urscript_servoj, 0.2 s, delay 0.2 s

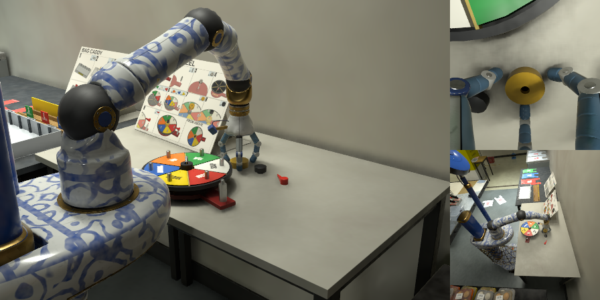R joints 1 63 24 70 -27 53 -13, 627 126 16, 0 0 -100, 76 65 0, 72, tips 0 -44 146, 38 22 146, -38 22 146. Torso joints 576. Base. Camera -428 -812 576, 68 64 -35, 68 -73 -2
servoj([0.0150, 1.1016, 0.4209, 1.2183, -0.4743, 0.9186, -0.2201])
rq_move(126)
set_thumb([0.000, -0.044, 0.146])
set_index([0.038, 0.022, 0.146])
set_middle([-0.038, 0.022, 0.146])
set_torso([0.576])
set_base([0.000, 0.000, 0.0000])

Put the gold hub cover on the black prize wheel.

servoj([0.0150, 1.1008, 0.4210, 1.2196, -0.4746, 0.9165, -0.2195])
rq_move(145)
set_thumb([0.000, -0.038, 0.146])
set_index([0.034, 0.019, 0.146])
set_middle([-0.034, 0.020, 0.146])
